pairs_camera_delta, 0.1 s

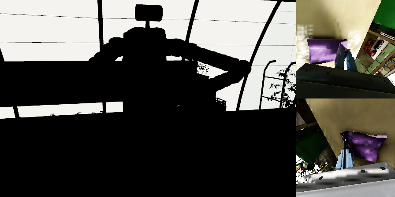R 174 154 1078, 28 92 -28, -14 32 94, 2. L 257 153 1083, -13 93 -34, 14 -32 -94, 9. Base. Camera 1282, 1 -97 -23

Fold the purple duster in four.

R: position x=-4 y=+9 z=+29 rotation rx=-5.3 ry=+0.2 rz=-1.1 grip=-2 | L: position x=-4 y=+9 z=+29 rotation rx=-5.5 ry=+0.1 rz=-0.6 grip=-4 | base forward=+0 left=+0 turn_left=+0.0
